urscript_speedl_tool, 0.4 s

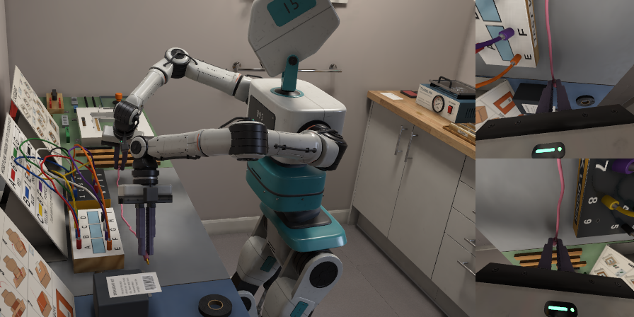R -329 788 1706, -15 89 43, -99 -12 -10, 11. L -157 770 1172, 10 89 -45, 87 13 47, 10. Base. Camera 840, 4 39 92, 100 -10 0

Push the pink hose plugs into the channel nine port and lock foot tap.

speedl(in_tool([-0.043, 0.027, -0.098, -0.01, 0.62, 0.40]), a=5) # right
rq_move(255) # right
speedl(in_tool([0.065, -0.015, -0.154, -0.01, 0.61, -0.43]), a=5) # left
rq_move(255) # left
set_base([0.000, 0.000, 0.000])
